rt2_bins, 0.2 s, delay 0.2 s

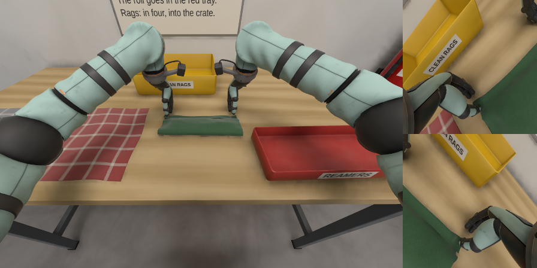R 697 -104 19, -37 0 -93, 93 0 -37, 22, tips 13 22 104, 18 57 105, 3 57 105. L 689 111 19, -38 0 -93, -93 0 38, 23, tips 13 -22 104, 18 -57 105, 4 -57 106. Base. Head 0 22. Camera 292 0 306, 71 0 -70, 0 -100 0

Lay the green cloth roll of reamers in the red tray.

0 126 129 137 128 120 129 129 128 120 128 128 136 128 128 136 128 127 127 137 128 120 128 128 128 135 128 128 120 128 128 120 128 128 128 128 128 128
